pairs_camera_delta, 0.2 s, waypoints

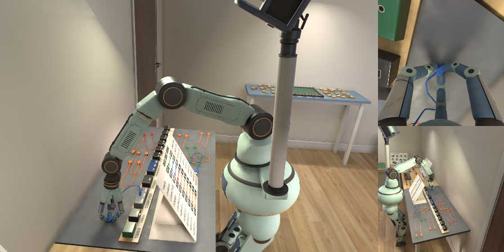R -323 376 1149, -12 94 31, -97 -17 15, 16, tips 0 -16 146, 13 8 145, -14 8 146. Base. Camera 843, 4 -91 -41

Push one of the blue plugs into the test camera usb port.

position x=+0 y=+0 z=+0 rotation rx=+0.1 ry=+0.0 rz=-0.1 grip=-15 thumb thumb_x=+0 thumb_y=+6 thumb_z=-2 index index_x=-5 index_y=-3 index_z=-2 middle middle_x=+8 middle_y=-5 middle_z=-4 | base forward=+0 left=+0 turn_left=+0.0
